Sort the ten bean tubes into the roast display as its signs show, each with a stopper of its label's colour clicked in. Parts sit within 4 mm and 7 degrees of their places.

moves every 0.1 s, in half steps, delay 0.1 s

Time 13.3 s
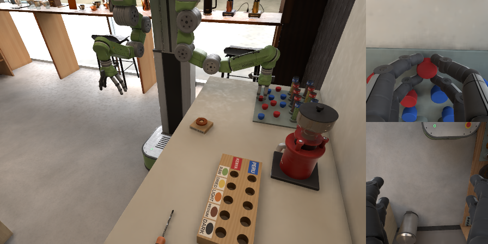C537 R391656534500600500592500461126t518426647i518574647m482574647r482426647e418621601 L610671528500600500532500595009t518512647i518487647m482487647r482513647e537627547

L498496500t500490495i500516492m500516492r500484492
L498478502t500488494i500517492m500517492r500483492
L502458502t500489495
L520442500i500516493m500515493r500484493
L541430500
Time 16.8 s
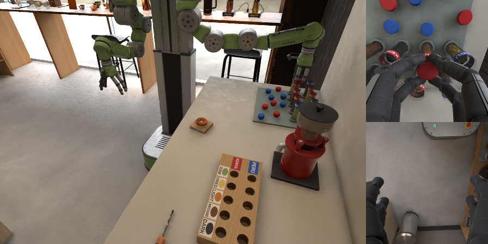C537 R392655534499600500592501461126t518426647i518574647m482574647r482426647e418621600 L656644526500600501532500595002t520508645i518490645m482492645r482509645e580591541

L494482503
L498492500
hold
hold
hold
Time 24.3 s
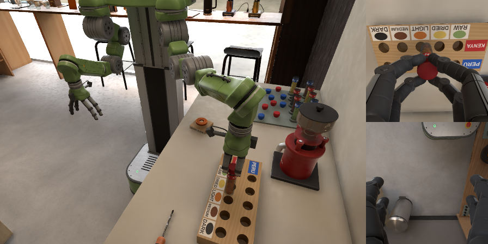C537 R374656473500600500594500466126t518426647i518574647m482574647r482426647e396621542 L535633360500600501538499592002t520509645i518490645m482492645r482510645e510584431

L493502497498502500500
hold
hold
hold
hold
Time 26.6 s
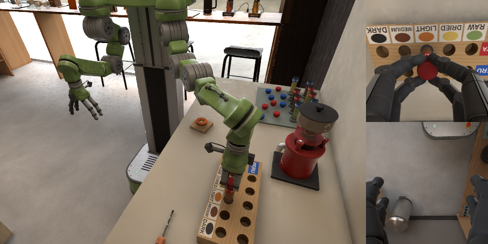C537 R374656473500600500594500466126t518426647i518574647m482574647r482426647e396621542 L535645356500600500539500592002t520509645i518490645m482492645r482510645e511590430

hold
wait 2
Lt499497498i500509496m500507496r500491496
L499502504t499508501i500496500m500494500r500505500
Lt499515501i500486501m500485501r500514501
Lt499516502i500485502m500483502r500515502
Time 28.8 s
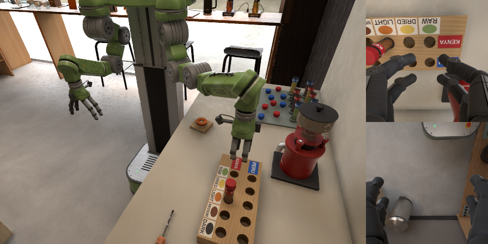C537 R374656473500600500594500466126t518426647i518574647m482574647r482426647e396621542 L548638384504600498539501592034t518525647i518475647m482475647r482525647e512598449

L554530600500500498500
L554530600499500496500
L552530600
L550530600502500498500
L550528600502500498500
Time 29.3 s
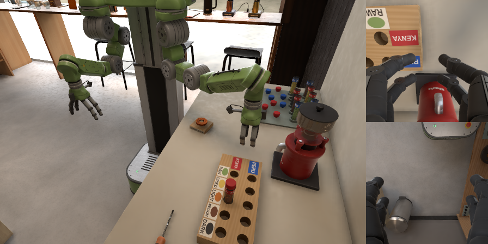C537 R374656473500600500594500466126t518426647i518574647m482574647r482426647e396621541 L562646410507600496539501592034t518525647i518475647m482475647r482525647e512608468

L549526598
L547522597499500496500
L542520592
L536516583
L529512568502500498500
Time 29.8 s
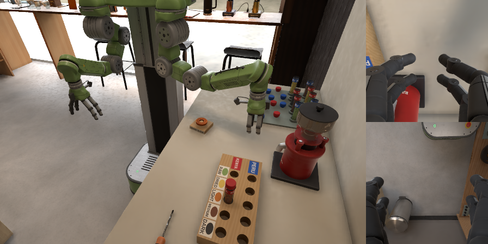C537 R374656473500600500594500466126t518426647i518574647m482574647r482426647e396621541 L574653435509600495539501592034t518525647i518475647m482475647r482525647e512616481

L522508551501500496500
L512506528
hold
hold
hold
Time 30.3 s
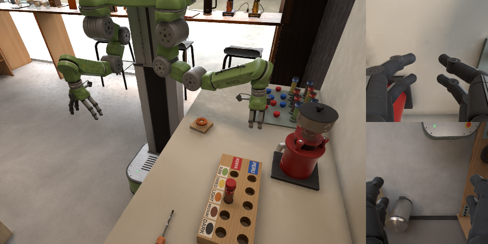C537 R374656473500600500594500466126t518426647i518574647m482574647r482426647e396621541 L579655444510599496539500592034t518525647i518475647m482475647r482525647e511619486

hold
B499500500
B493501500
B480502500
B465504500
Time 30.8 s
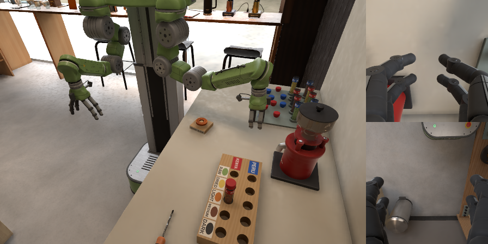C537 R374656474500600501594500466126t518426647i518574647m482574647r482426647e396621542 L579655444511599496539499592034t518525647i518475647m482475647r482525647e512619486

B453505500
L505496513 B445506500
B440507500
B439507499
B443506499
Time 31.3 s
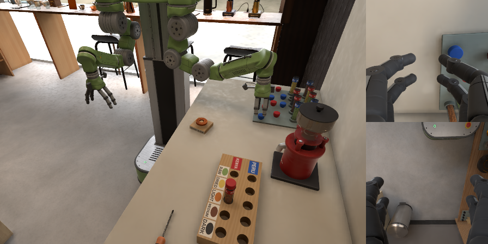C537 R387655500500600500594500466126t518426647i518574647m482574647r482426647e408621565 L592655470510599496539500592034t518525647i518475647m482475647r482525647e523619509

B451505500
B462504500
B474503500
B488502500
hold
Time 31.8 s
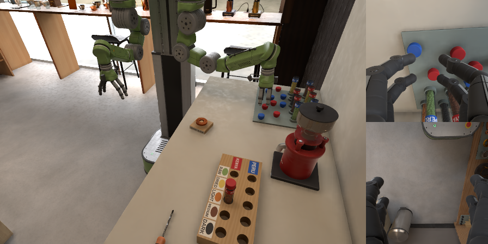C537 R396655519499600500594500466126t518426647i518574647m482574647r482426647e418621586 L601655489510599495539500592034t518525647i518475647m482475647r482525647e533619530

hold
hold
hold
hold
L512510528 B500500500
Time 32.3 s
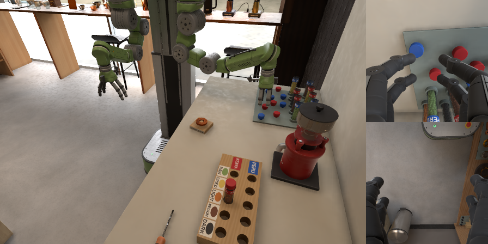C537 R396656518500600500594500466126t518426647i518574647m482574647r482426647e418621587 L600655488511599496539499592034t518525647i518475647m482475647r482525647e533619530

L521524547498500500500
L527534558498496500500
L530534561500492500500
L527530558500488500500
L524524548500488498500
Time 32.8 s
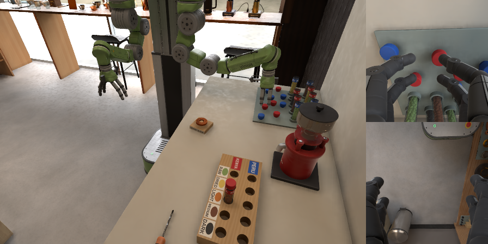C537 R396656518500600500594500466126t518426647i518574647m482574647r482426647e418621587 L607662501510599496536501593034t518525647i518475647m482475647r482525647e534622534

L514514528
hold
L498498502
hold
L498502500t500496500i500503500m500503500r500497500
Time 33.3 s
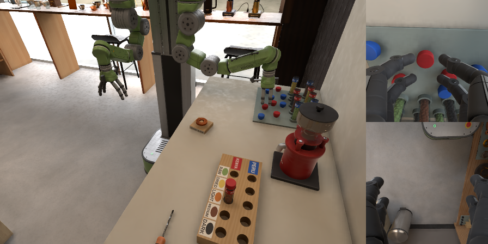C537 R396656518500600500594500466126t518426647i518574647m482574647r482426647e418621587 L609665506511599496532501595034t518525647i518475647m482475647r482525647e534624536

L498516498t500494500i500505500m500505500r500495500
L497532496t500494500i500505500m500505500r500495500
L498532498t500494500i500505500m500505500r500495500
L498522500500500500500t500494500i500505500m500505500r500495500
Lt500494500i500505500m500505500r500495500
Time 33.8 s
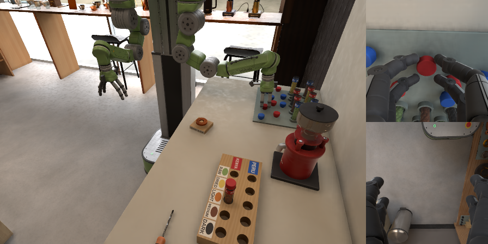C537 R396656518500600500594500466126t518426647i518574647m482574647r482426647e418621587 L609671505511599496532500595020t518517647i518481647m482481647r482519647e533627536

L498502500t500494500i500505500m500505500r500494500
Lt500494500i500505500m500505500r500494500
Lt500499500i500505500m500501500r500494500
Lt500500499i500501500r500494500
Lt500495498i500504498m500505498r500496498
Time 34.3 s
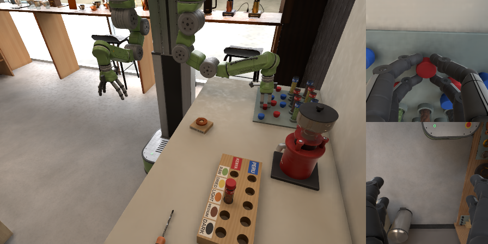C537 R396656518500600500594500466126t518426647i518574647m482574647r482426647e418621587 L609671505511599496532500595010t518512648i518486647m482485647r482512647e533627536

Lt500489496i500511495m500513495r500491495
Lt500488496i500514494m500516494r500488494
hold
L498500500i500513495m500513495
Lr500489495
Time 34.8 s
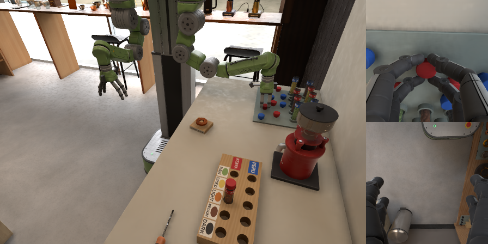C537 R396656518500600500594500466126t518426647i518574647m482574647r482426647e418621587 L609672505511599496532500595003t519507646i518488646m482490646r482509646e533627536

hold
hold
L500480502
L504460501
L520442500
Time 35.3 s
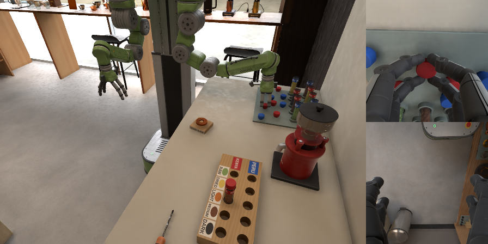C537 R396656518500600500594500466126t518426647i518574647m482574647r482426647e418621587 L609669505511599496532500595002t519507646i518489646m482490646r482509645e533627536

L539434501
L559424501
L571424501
L581426499
L587430498t499491496i500513495m500512495r500488495
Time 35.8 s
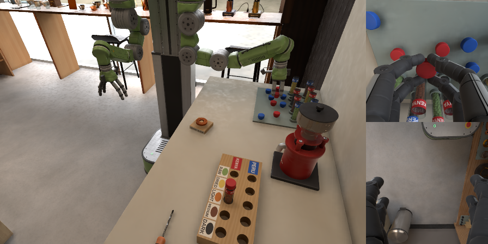C537 R396656518500600500594500466126t518426647i518574647m482574647r482426647e418621587 L623651505510599496532500595002t519507646i518489646m482490646r482509645e546615533

L593436496t499490495i500515494m500514494r500487494
L595446494t499489494i500516493m500515493r500485493e588444481
Re500498500 L594460490t499488494i500517492m500516492r500484492e586450481
L593474486r500484493
L587490485
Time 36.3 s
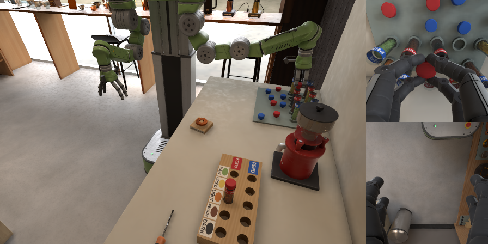C537 R396656518500600500594500466126t518426647i518574647m482574647r482426647e418621587 L648638503509600496532501595001t519506646i518489646m482491645r482508645e569599528

L579504485
L563516488
L545518491
L524512495
hold
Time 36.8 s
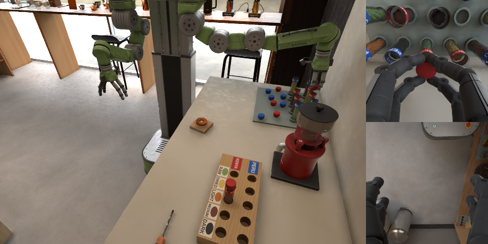C537 R396656518500600500594500466126t518426647i518574647m482574647r482426647e418621587 L665640500509599496532501595001t519506646i518489646m482491645r482507645e585586524

Lt499491496i500514494m500513495r500488495
Lt499492497i500511495m500510496r500490496
L498502500
L498508500i500512495
L498514500m500511495
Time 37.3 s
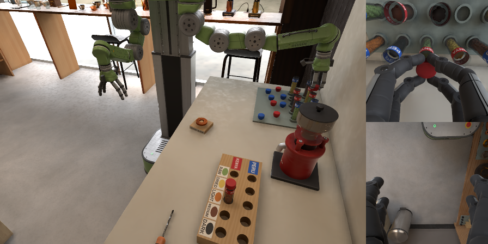C537 R396656518500600500594500466126t518426647i518574647m482574647r482426647e418621587 L666641500511599496532500595001t519507646i518489646m482490646r482508645e585586524

L496516501
L496520501
L496526501
L496534501
L494544503t499491496i500513495m500512495r500488495
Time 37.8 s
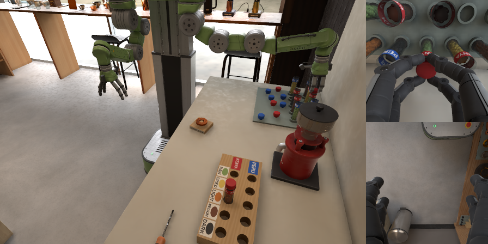C537 R396656518500600500594500466126t518426647i518574647m482574647r482426647e418621587 L666645499511599496532500595001t519507646i518489646m482490645r482508646e585589524

L494560503t499490495i500515494m500514494r500486494
L494560501t499489495i500517493m500516493r500485493
L494554501i500518493r500484493
L498530500
L500504500m500516493r500484493
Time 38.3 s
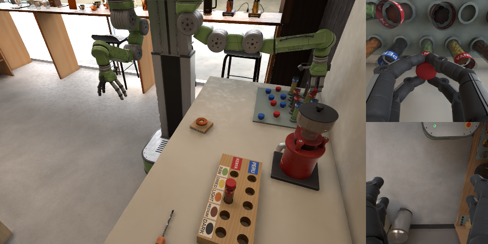C537 R395656519500600500594500466126t518426647i518574647m482574647r482426647e418621587 L665646500513599495532501595001t520505645i518489645m482491645r482508645e585590524

L502484500
L500470500
L496462503t498491496i500515493m500514494r500486494
L494466503t498489495i500517492m500516493r500484493
L494482503t498490495i500515493m500514494r500486493
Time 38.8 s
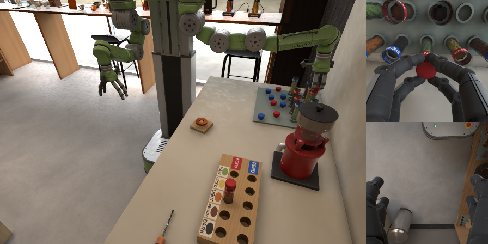C537 R396656518500600500594500466126t518426647i518574647m482574647r482426647e418621587 L666641499510599496532500595001t520506646i518489646m482490646r482509646e585587524

L498492500t498492496i500513495m500511495r500489495
Lt498491496i500515494m500513494r500487494
Lt498490495i500516493m500515493r500485493
Lt498489494i500518491m500517492r500483492
L496496503
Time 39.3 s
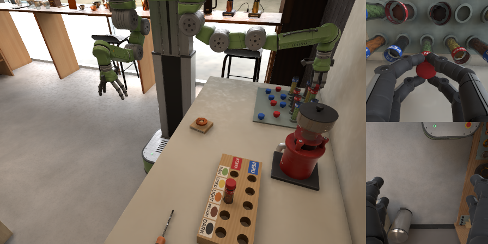C537 R396656518500600500594500466126t518426647i518574647m482574647r482426647e418621587 L666640499511599496532500595001t520506646i518489646m482491646r482509646e585585524

L494488503
L493462505500500502500
L489436506
L486416503500500502500
L478410494e497452494
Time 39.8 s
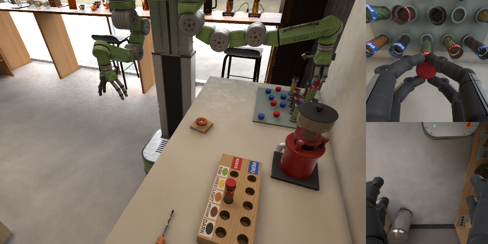C537 R396656518500600500594500466126t518426647i518574647m482574647r482426647e418621587 L665631500510599496532500595001t520506646i518489646m482491646r482508646e585581524

L476408480e495458487
L471418467e494460479
L467434447e490462469
L464450430e487470462
L457474415e485490454
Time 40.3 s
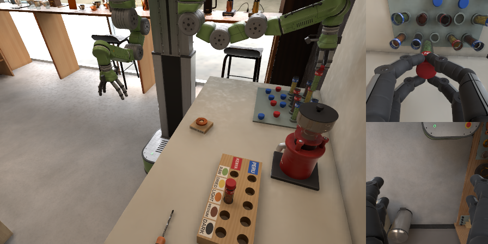C537 R396656519500600500594500466126t518426647i518574647m482574647r482426647e418620587 L658610491510599496532500595001t520506646i518489646m482491646r482508646e583571520

L450490408e478500451
L440506410e471510453
Re500498500 L433514417e463522458
L426528435
L424536454
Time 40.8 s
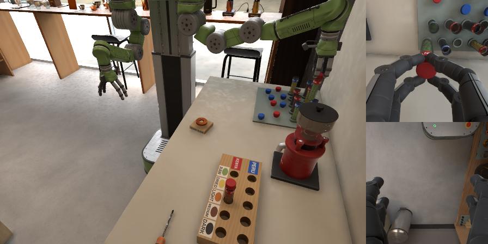C537 R396656518500600500594500466126t518426647i518574647m482574647r482426647e418620587 L644611467510599497532500595001t520506646i518489646m482491646r482508646e576572508

L422548476
L424556498
L428560518
L436556529
L451546532
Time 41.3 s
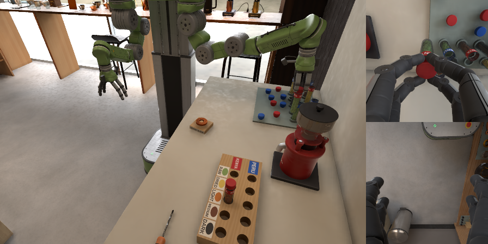C537 R396656518500600500594500466126t518426647i518574647m482574647r482426647e418620587 L624625464510599496532500595001t520506646i518489646m482491646r482508646e561588509

L466532527
L483516518
hold
hold
hold
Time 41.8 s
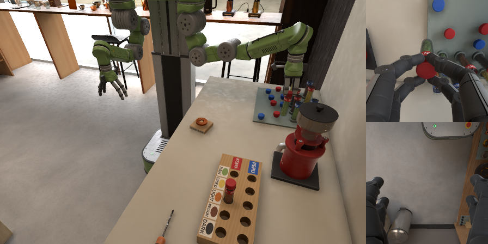C537 R396656518500600500594500466126t518426647i518574647m482574647r482426647e418620587 L618631468509599496532500595001t520506646i518489646m482491646r482508646e554595513

hold
hold
hold
L499498504
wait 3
B506499500
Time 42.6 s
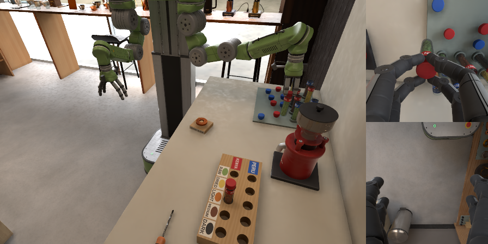C537 R396656518500600500594500466126t518426647i518574647m482574647r482426647e418620587 L618631469509600497532500595001t520506646i518489646m482491646r482508646e554595513

B518496500
B532493500
B540491501
B541491501
B533493500
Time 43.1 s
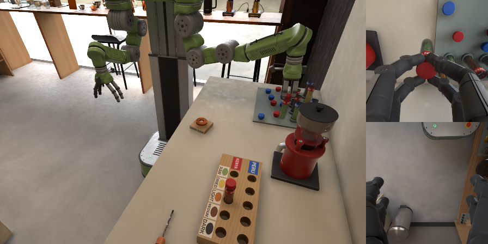C537 R390655509500600500594500466126t518426647i518574647m482574647r482426647e412620577 L613631460509600496532501595001t520506646i518489646m482491646r482508646e548595504

B519496500
hold
hold
hold
hold
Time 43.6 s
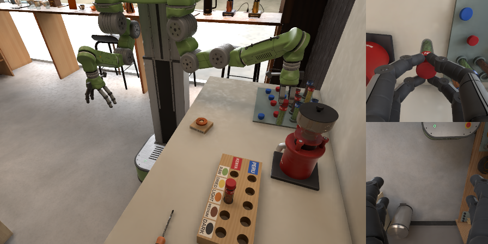C537 R385656501500600500594500466126t518426647i518574647m482574647r482426647e407620570 L607631451509600497532500595001t520506646i518489646m482491646r482508646e543595496

hold
L492498491
hold
hold
hold
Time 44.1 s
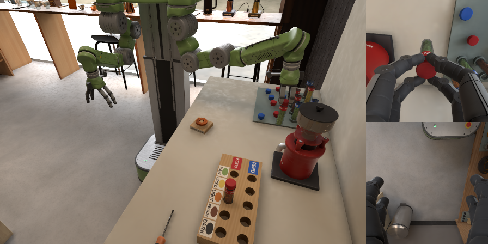C537 R384656500500600500594500466126t518426647i518574647m482574647r482426647e407620569 L607631450509600497532500595001t520506646i518489646m482491646r482508646e543595496

hold
hold
hold
L482504481
L464510460
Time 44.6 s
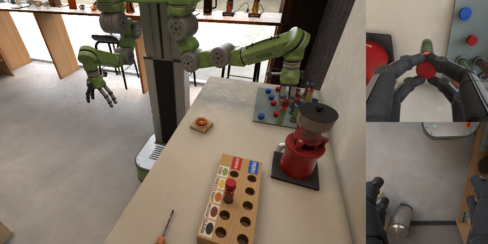C537 R385656500500600500594500466126t518426647i518574647m482574647r482426647e407620569 L607631451509600497532500595001t520506646i518489646m482491646r482508646e543595496

L447512445
L435508435
L423504429500502500500
L417502426
L415496427500502500500
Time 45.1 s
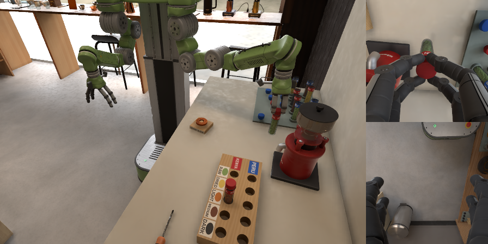C537 R385656500500600500594500466126t518426647i518574647m482574647r482426647e407620569 L593634436509600497532500595001t520506646i518489646m482491646r482508646e536596490

L415492427500504500500
L417490426
L419488426498504502500e472488459
L420486424498504500500
L420490422498504500500
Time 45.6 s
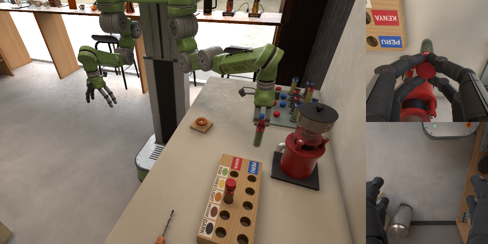C537 R385656500500600500594500466126t518426647i518574647m482574647r482426647e407620569 L571632415509600497535499594001t520506646i518489646m482491646r482508646e527593480

L422492421498504500500
L424494423498504500500e475492444
L429500426e477496443
L436506433498502500500e476492450
L447510445498502500500e480490459
